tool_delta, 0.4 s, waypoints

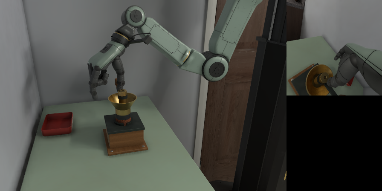R -122 303 766, 0 100 1, -81 0 -58, 52, tips 14 6 148, 19 102 150, 8 52 89, -13 48 80. Camera 504, 0 38 92, 100 0 0

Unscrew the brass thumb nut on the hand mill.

R521508500500500500489t509510501i500500500m500500500r500500500
